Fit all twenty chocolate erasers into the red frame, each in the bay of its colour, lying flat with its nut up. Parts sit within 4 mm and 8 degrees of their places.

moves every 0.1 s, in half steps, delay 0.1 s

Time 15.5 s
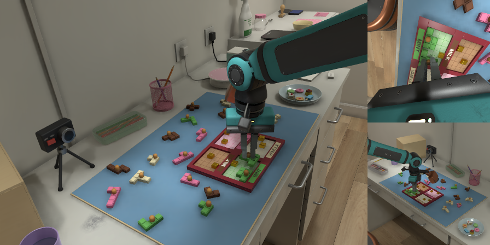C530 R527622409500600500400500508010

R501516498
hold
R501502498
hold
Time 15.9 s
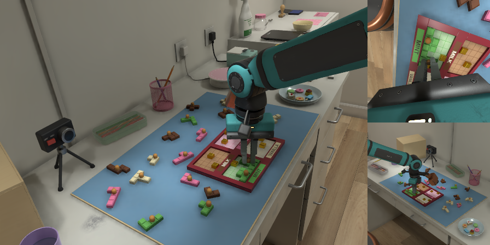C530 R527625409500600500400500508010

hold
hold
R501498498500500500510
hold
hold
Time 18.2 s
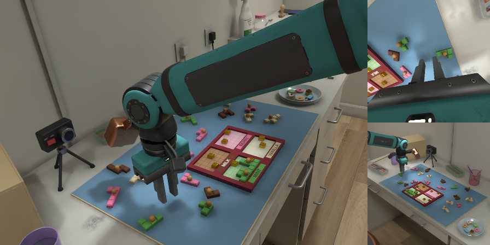C530 R475618371501600501426501433020

R474508480
R490502493497496501500
hold
hold
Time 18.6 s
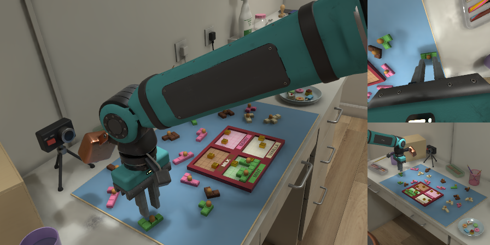C530 R467620366500600500434501425020

hold
R503514499
R502528501
R502536501
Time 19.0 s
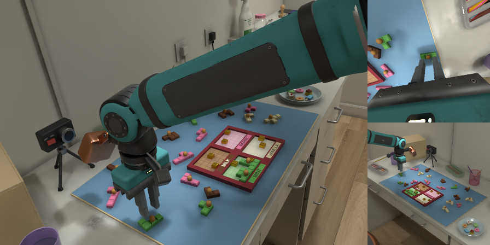C530 R467621366500600500434500425020

R502530501
R503520499
R503510499
hold
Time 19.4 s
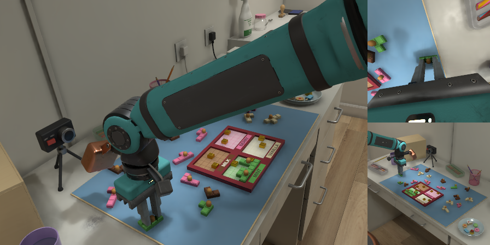C530 R468626366500600499434500425020

R500500500502500501480
hold
R503498499
R503498499
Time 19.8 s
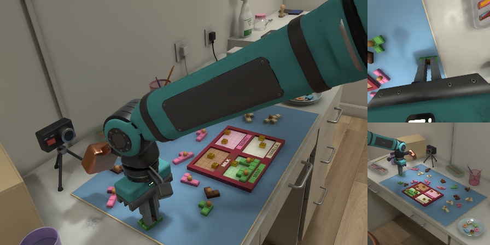C530 R467627366500600500434500425010

R503496499
R503484499
R503470499
R505456503500506500500
R512448508500516500500
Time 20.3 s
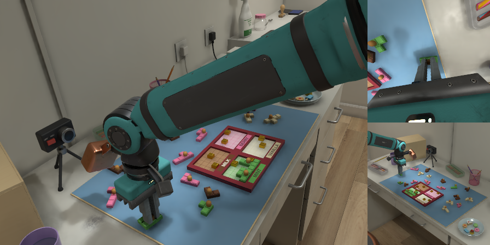C530 R468624366500600500433500425010

R526454520500542500500
R543468531500566500500
R559484543500590500500
R567492549500604500500
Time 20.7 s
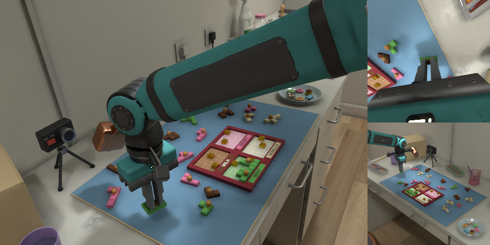C530 R473617370500600500414500448010

R570496551500612500500
R572496552501614498500
R572498552501614498500
R571498554501614498500
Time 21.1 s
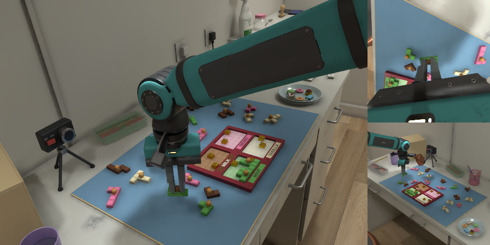C530 R484617378499600499400499508010

R571496554501614498500
R572498552501614498500
R572500552501614498500
R572498552501614498500
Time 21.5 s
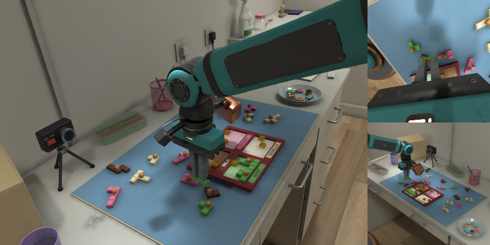C530 R498617389499600500438500579010

R571498554501614498500
R570498551500614500500
R565502549500606500500
R557502542500594500500
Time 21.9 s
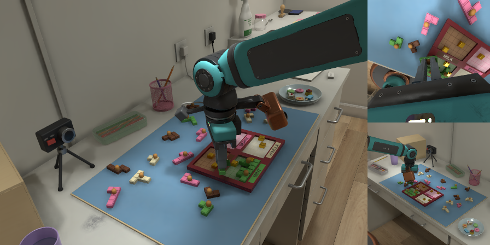C530 R511617398499600500507500600010

R545504531499570497500
R530504520499548497500
R515504510501524498500
R505500503
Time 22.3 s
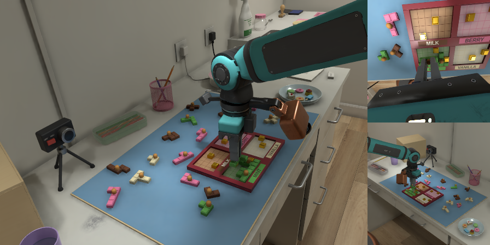C530 R519618404500600500546500589010

hold
hold
R501498498
R501500498
R501512498
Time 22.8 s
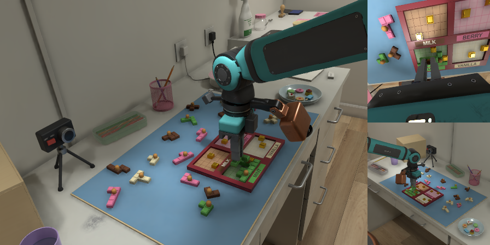C530 R519618404500600500549500587010

R501524498
R501530498
R501526498
R503520499
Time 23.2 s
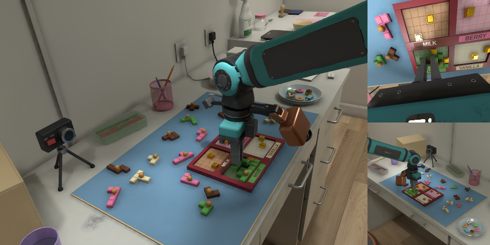C530 R519623404500600500549500587010

R503516499
hold
hold
hold
